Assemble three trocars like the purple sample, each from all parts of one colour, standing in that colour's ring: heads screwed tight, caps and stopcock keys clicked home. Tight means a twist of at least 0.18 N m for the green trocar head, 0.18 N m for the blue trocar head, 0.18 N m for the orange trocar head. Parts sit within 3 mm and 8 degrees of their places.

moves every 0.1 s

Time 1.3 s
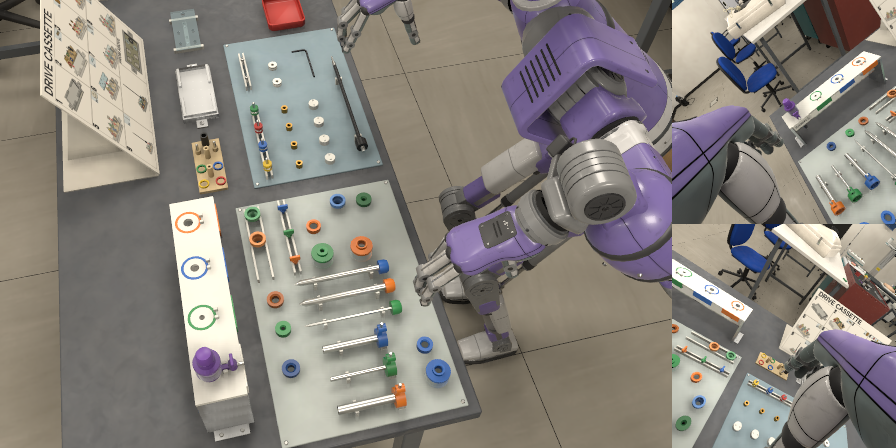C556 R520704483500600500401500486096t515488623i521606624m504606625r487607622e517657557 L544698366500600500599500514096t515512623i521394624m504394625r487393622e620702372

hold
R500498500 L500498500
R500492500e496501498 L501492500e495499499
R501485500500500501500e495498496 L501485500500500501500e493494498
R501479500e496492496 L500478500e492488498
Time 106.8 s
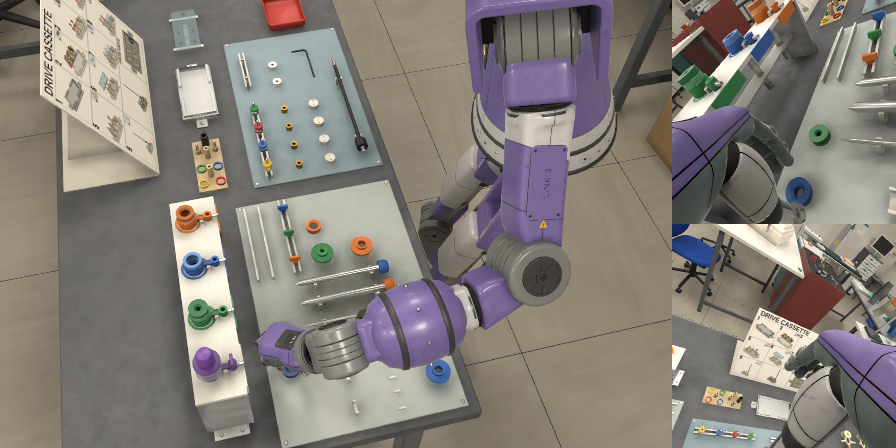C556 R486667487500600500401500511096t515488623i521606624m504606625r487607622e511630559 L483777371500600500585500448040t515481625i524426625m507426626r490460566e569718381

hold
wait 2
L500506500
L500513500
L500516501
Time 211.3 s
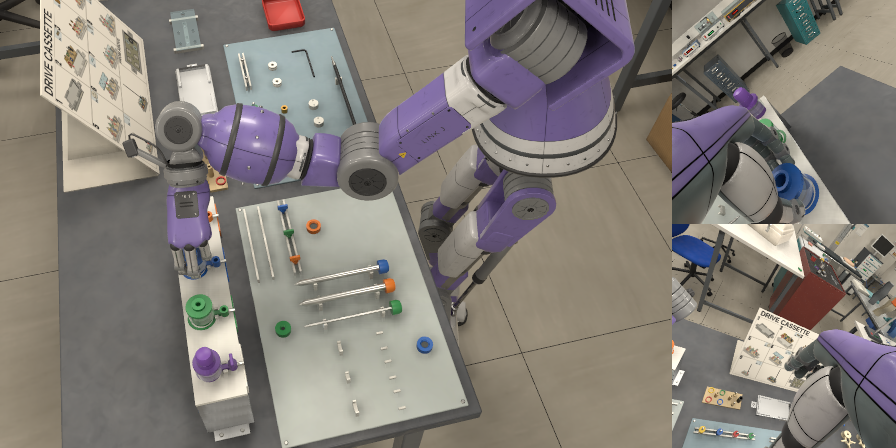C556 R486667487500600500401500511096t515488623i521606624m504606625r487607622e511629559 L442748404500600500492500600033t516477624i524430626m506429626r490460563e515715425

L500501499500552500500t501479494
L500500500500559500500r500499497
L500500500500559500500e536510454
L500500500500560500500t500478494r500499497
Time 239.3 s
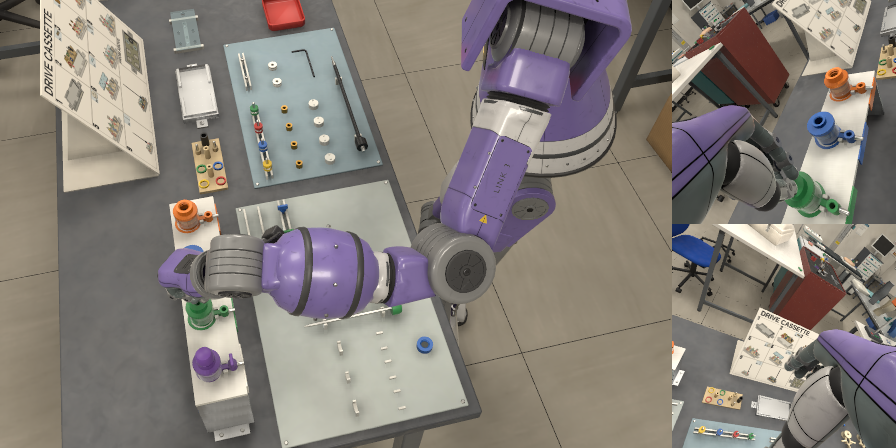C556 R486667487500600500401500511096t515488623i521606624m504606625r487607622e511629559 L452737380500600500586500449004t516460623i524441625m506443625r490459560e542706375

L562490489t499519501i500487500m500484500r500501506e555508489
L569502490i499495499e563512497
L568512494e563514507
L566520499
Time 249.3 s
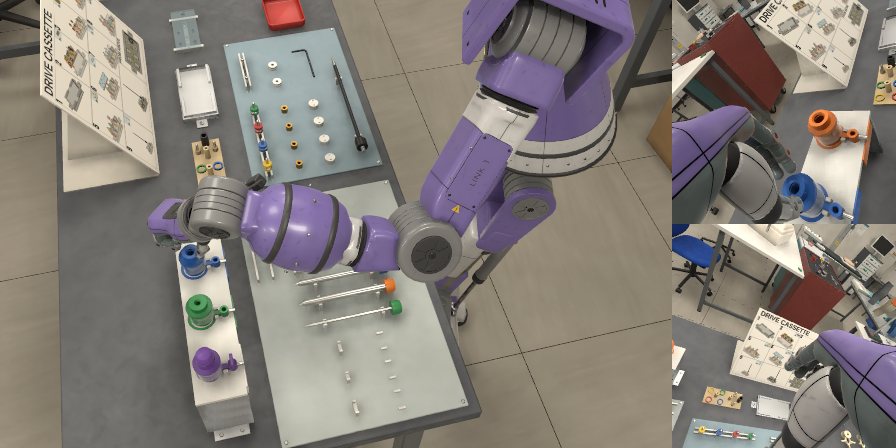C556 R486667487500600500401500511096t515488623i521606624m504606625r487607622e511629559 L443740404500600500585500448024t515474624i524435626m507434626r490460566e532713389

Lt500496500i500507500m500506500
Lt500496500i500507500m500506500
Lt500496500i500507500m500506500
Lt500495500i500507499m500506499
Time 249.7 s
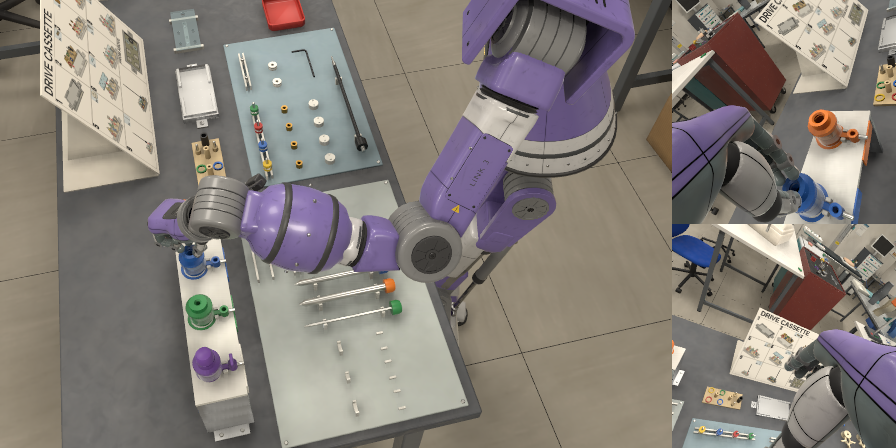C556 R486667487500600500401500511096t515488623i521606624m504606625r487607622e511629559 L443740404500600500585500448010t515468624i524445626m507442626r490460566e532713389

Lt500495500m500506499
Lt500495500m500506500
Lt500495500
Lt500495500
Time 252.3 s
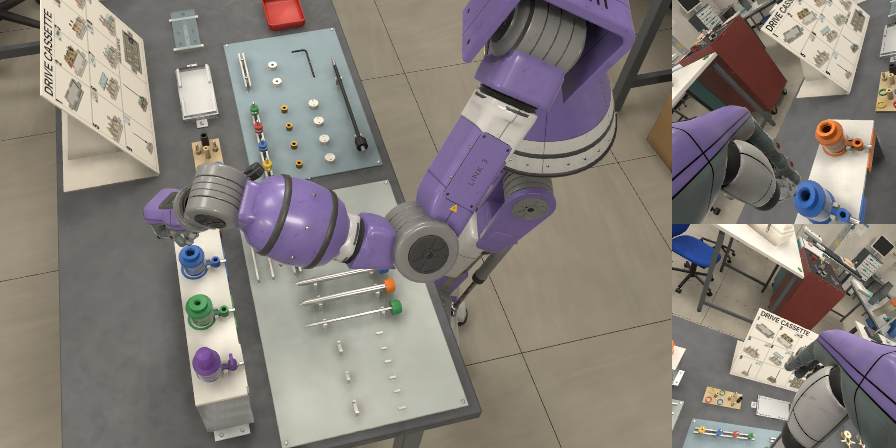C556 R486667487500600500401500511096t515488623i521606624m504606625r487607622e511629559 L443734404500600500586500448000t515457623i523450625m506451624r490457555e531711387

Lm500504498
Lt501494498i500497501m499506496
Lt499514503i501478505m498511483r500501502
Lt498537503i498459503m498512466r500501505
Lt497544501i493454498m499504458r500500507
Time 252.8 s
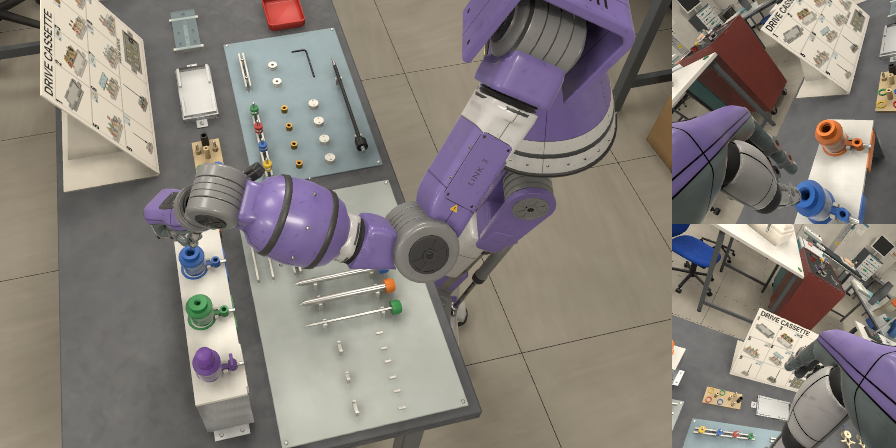C556 R486667487500600500401500511096t515488623i521606624m504606625r487607622e511629559 L443734404500600500586500448002t516464625i524436629m505459614r490458557e531711387

Lt501535498i493468495m501495470r500500507
Lt502523496i495482495r500501505
Li497493497m501497495r500502503
Lm501499498
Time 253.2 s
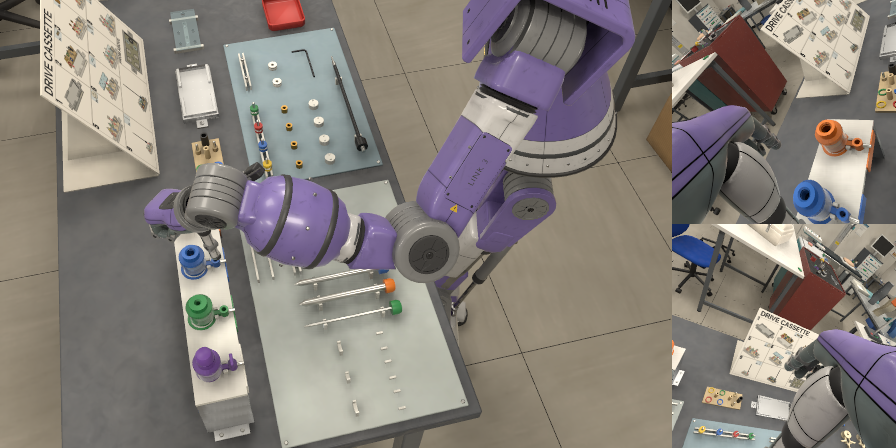C556 R486667487500600500401500511096t515488623i521606624m504606625r487607622e511629559 L443734404500600500586500448069t515510624i516395624m505457575r490459565e531711387

L501499501t500496501i499502501r500501501
L509495508t499489501i499508502
L520491516500499500500t500488501i500513502
L534493528499494503500t500489500i500514501e528519504
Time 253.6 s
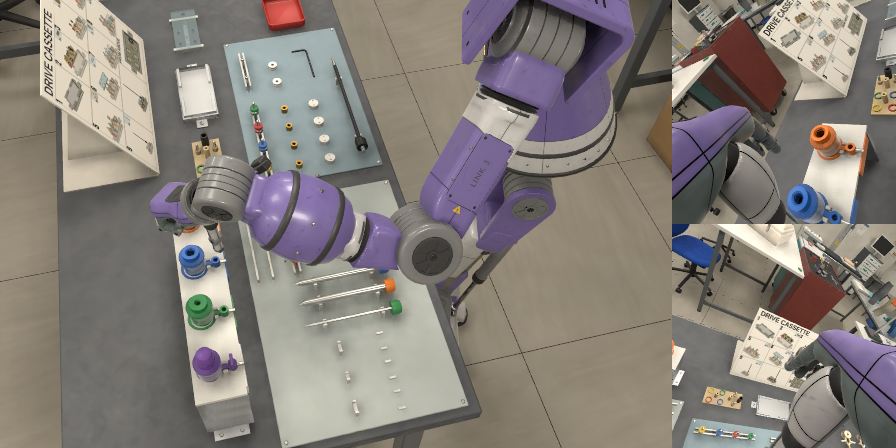C556 R486667487500600500401500511096t515488623i521606624m504606625r487607622e511629559 L445732406500600500586500448060t515503625i515401625m506456574r490460566e533713387

L544499537497487506500t500490500i500511500e541528511
L548512544494481508500t500489500i500510500e548533521
L544522546491477508500t500489500i500510500e547532532
L535533544488474506500t500490500i500510500e537530544
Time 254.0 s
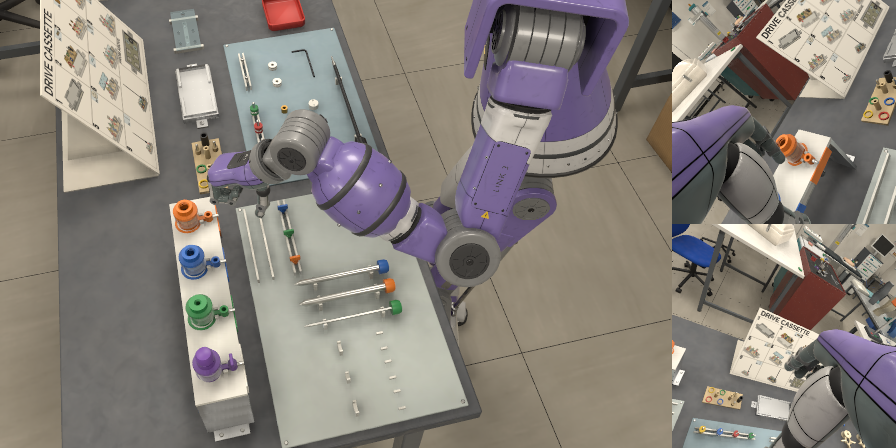C556 R486667487500600500401500511096t515488623i521606624m504606625r487607622e511630559 L464736423491599491595506470036t515488625i515418626m506456574r490460566e551725395

L528542543485472504500t500491500i500511500
L521549540484472499500t500491500i500506500
L518552539484474496500t500493500i500506500e500512549
L515555532486478494500t500498499i500506499e487504529
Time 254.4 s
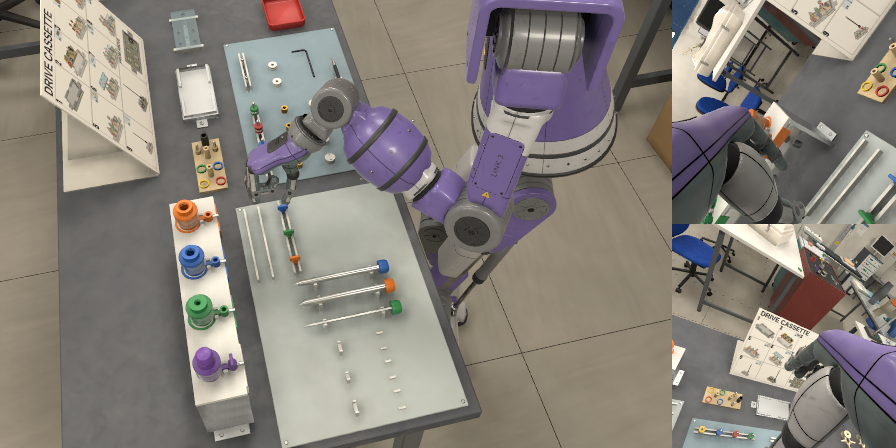C556 R486667487500600500401500511096t515488623i521606624m504606625r487607622e511629559 L474754438499595468600504508020t515477625i515428626m506457574r490460566e558733416

L512555520489482494500t500499500i500503500e487501518
L508547506494490495500t500499500i500501500e493500508
L505536500498496497500e496498495
L502519497e496498489
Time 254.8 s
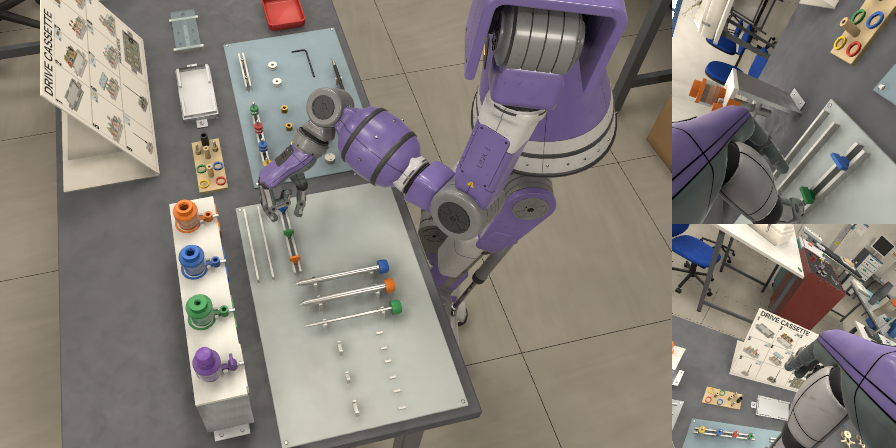C556 R486667487500600500401500511096t515488623i521606624m504606625r487607622e511629559 L478773443511591459597500525017t515476625i515431626m506457574r490460566e554733420

hold
hold
hold
hold
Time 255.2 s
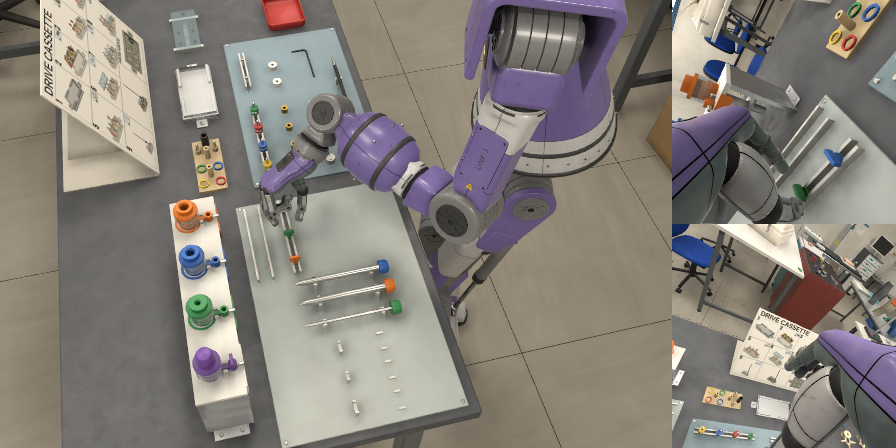C556 R486667487500600500401500511096t515488623i521606624m504606625r487607622e511629559 L478774442511591459597500524017t515476625i515431626m506457574r490460566e554733418

hold
L501506497
L501512494
L502515492
L501513493
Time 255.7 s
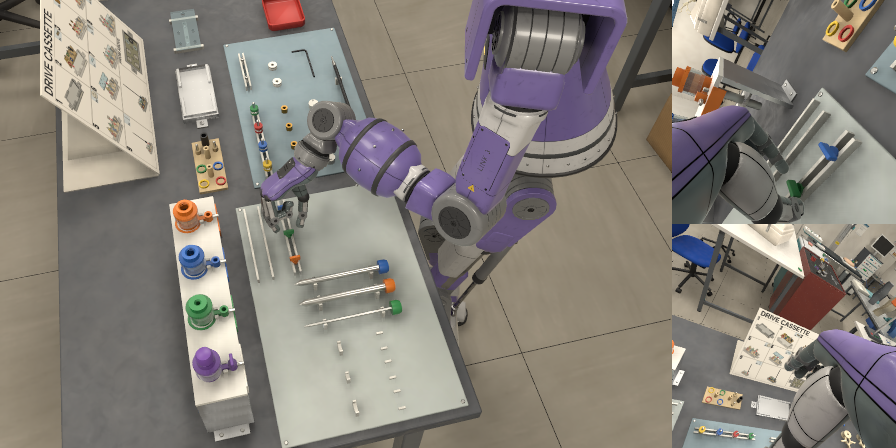C556 R486667487500600500401500511096t515488623i521606624m504606625r487607622e511630559 L479778441511591459597499524017t515476625i515431626m506457574r490460566e555733417

L501508496
L500503498500500501500
hold
hold
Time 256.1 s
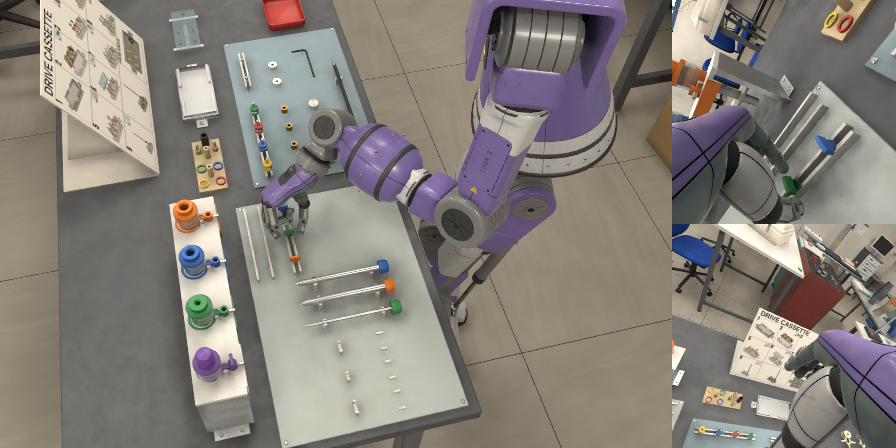C556 R486667487500600500401500511096t515488623i521606624m504606625r487607622e511630559 L479780439510591459597500524017t515476625i515431626m506457574r490460566e556733416

hold
Lt500494500i500506500
hold
Lt500495500i500506500
Lt499495500i500507500
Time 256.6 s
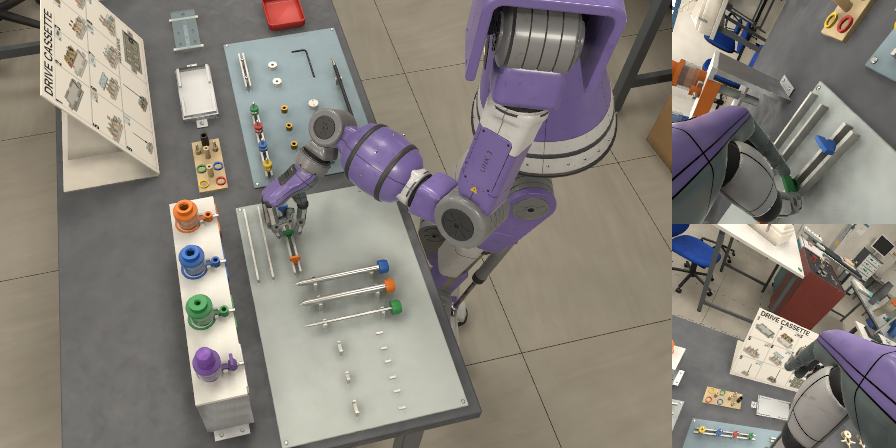C556 R486667487500600500401500511096t515488623i521606624m504606625r487607622e511630559 L479780439510591459597500524009t515470625i515437626m506457574r490460566e556733416

Lt500495500i501507500
Lt500497499i500504499
Lt501492497i501508497m500500498r500500498
Lt502489496i502511496m500500497r500500497
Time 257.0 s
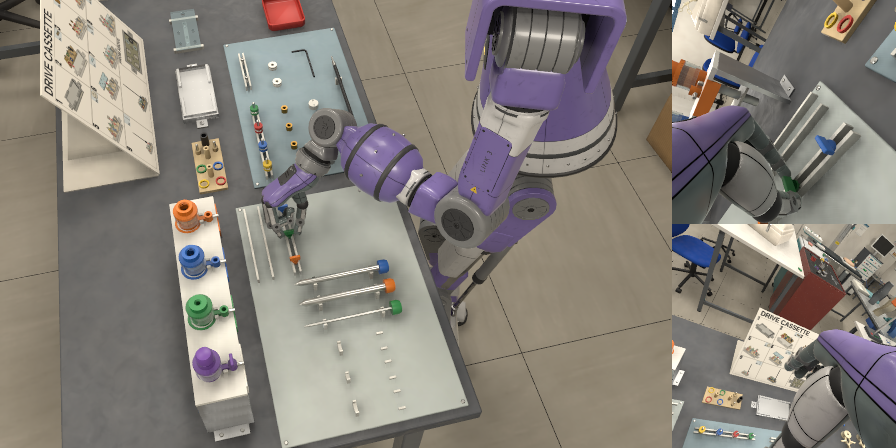C556 R486667487500600500401500511096t515488623i521606624m504606625r487607622e511630559 L479780439510591459597500524007t515469624i515439626m506456573r490460565e556733416

L500495500m500500497r500500497
L500485500t501488497i502511496m500500497r500500497
L499471494m500500497r500500497
L497458485m500500497r500500497
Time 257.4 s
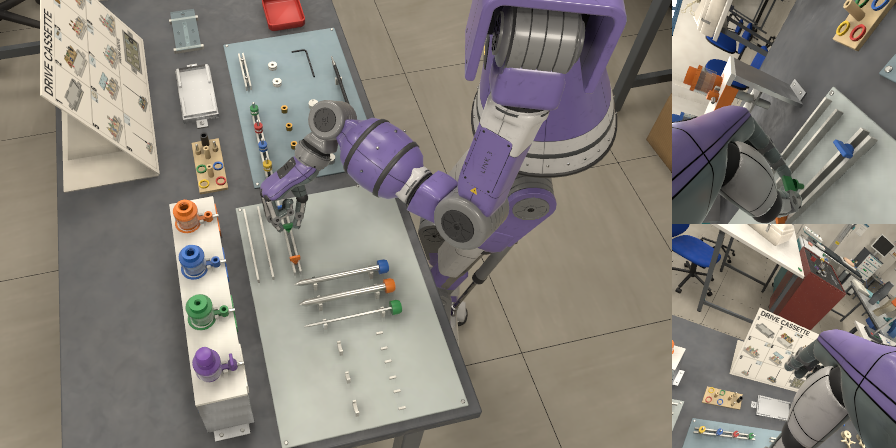C556 R486667487500600500401500511096t515488623i521606624m504606625r487607622e511630559 L479772438510591459597500524007t515469624i516439625m506456569r490460561e556733415

L495453471503504500500
L493458458507512500500i501511497m500500497r500499497e504485451
L493466452511522500500e512474432
L493472454514532500500e518461420
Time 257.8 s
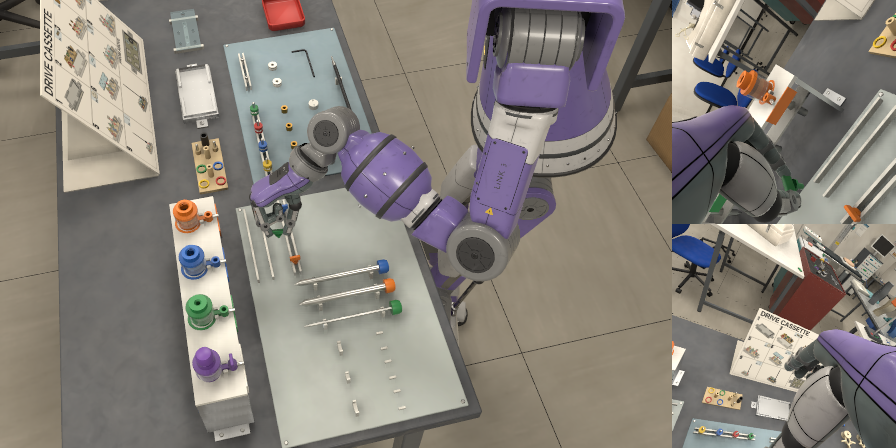C556 R486667487500600500401500511096t515488623i521606624m504606625r487607622e511629559 L476756422502595469600499502007t515469624i515439626m507456566r490459558e558727397

L494478459514539499500m500500497r500499498
L494480463512542498500
L492480465508542498500
L491482465503541500500m500499499r500499499e493429451
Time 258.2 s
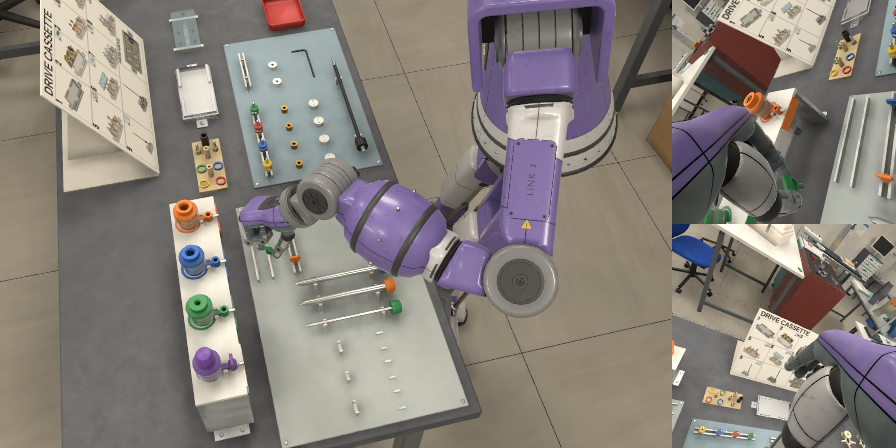C556 R486667487500600500401500511096t515488623i521606624m504606625r487607622e511630559 L474749409492598483588499453007t515469624i515439626m507456564r490458556e562703367

L488484465499541502500e487435465
L486488465496539506500e486448478
L483491464495537510500e488471490
L481497464494534512500e491502502
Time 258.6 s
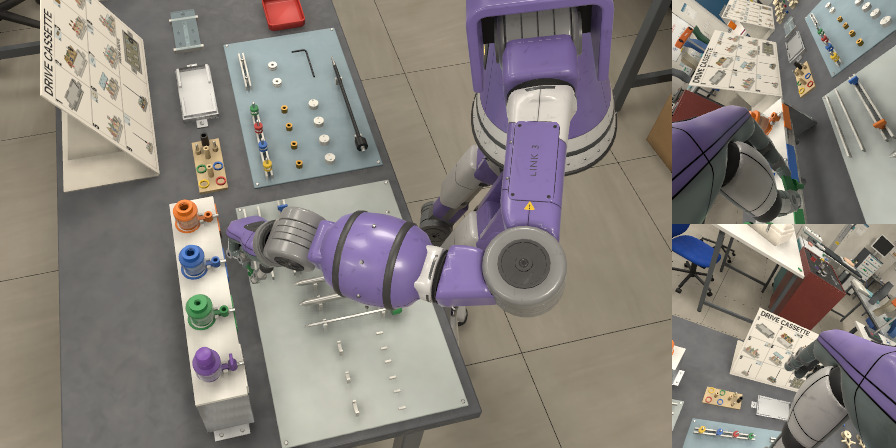C556 R486667487500600500401500511096t515488623i521606624m504606625r487607622e511630559 L467744393473596487544500410007t515469624i515439626m507455563r490457555e557682357

L476500463495531514500e489520509
L479505471497522511500
L484510480498511506500
L491508491
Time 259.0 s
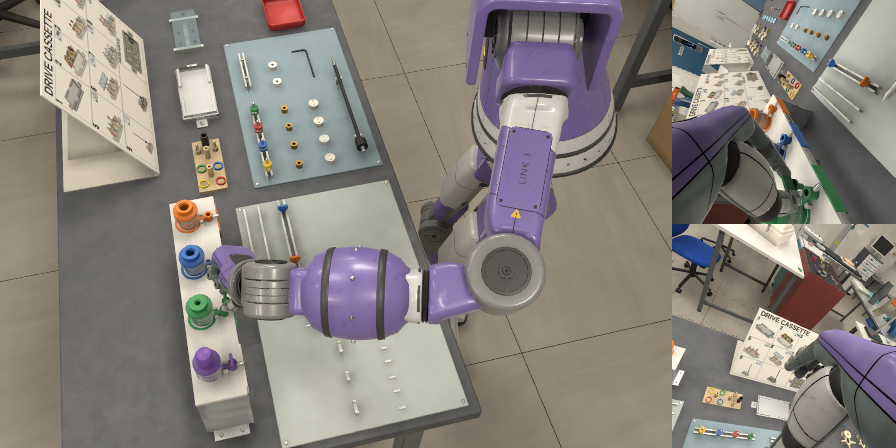C556 R486667487500600500401500511096t515488623i521606624m504606625r487607622e511630559 L459746383459591492520501402007t515469624i515439626m507455563r490457555e553690361

L497505497
hold
hold
hold
hold
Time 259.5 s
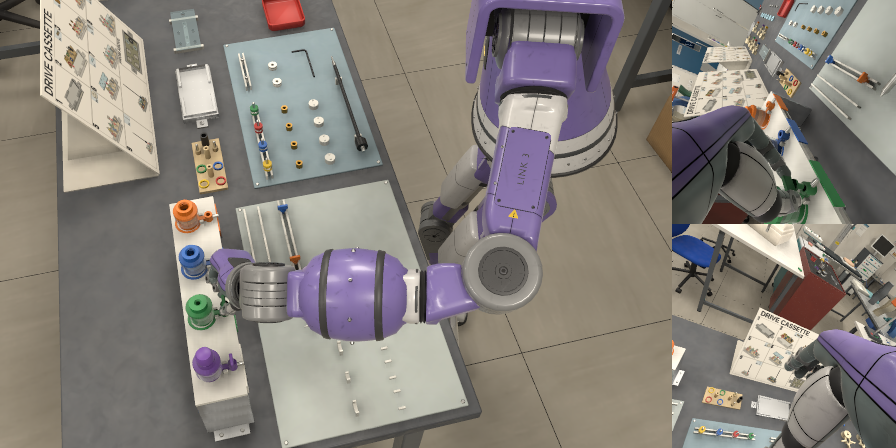C556 R486667487500600500401500511096t515488623i521606624m504606625r487607622e511630559 L458746383459591492520500402007t515469624i515439626m507455563r490457555e552691361

L498501499
L497501499
L498503500
L500505500
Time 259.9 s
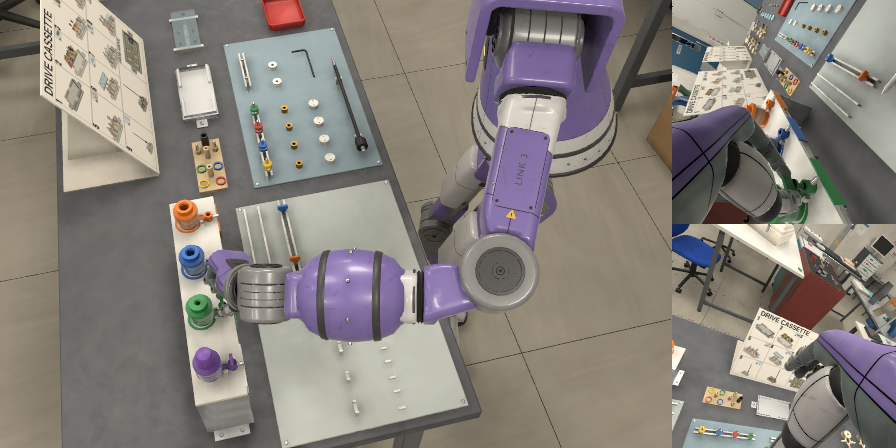C556 R486667487500600500401500511096t515488623i521606624m504606625r487607622e511630559 L458747383459591492520500402007t515469624i515439626m507455563r490457555e551691362

L500507500
L500508500
L500506500
hold
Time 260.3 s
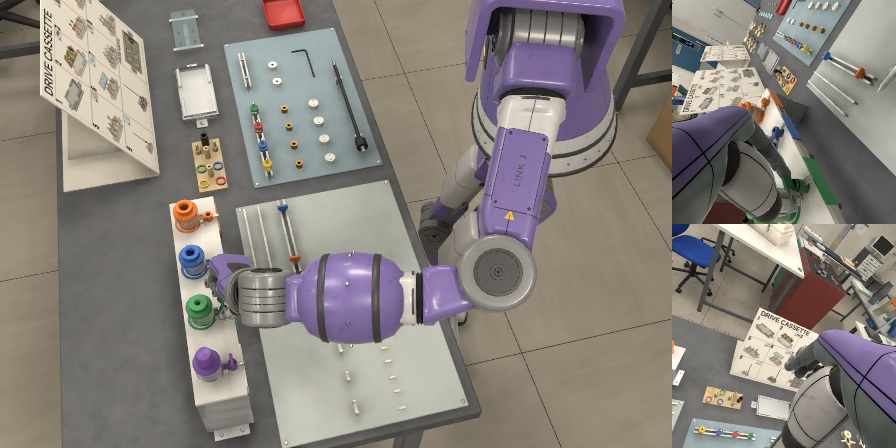C556 R486667487500600500401500511096t515488623i521606624m504606625r487607622e511630559 L458750383459591492520500402007t515469624i515439626m507455563r490457555e551693363

hold
hold
hold
Lt500495499i501506499
